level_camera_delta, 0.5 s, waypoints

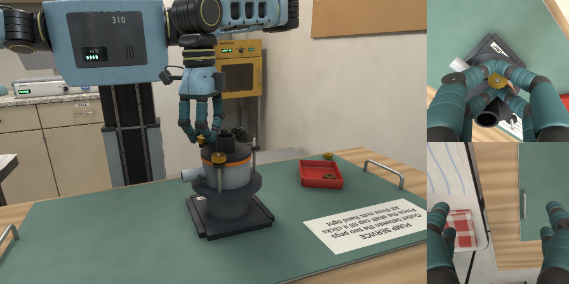R -459 79 423, 0 100 0, 99 0 17, 112, tips 19 -66 131, 19 66 131, -19 66 131, -19 -66 131. L -27 165 516, -1 100 0, 48 0 88, 0, tips 19 2 128, 19 -7 132, -19 -5 130, -19 4 131. Base. Camera 322, -1 33 94, 100 4 0

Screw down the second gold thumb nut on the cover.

R500500500500500500500 L499500500500507500512t499513503i500493500m500491501r500510501 B500500500
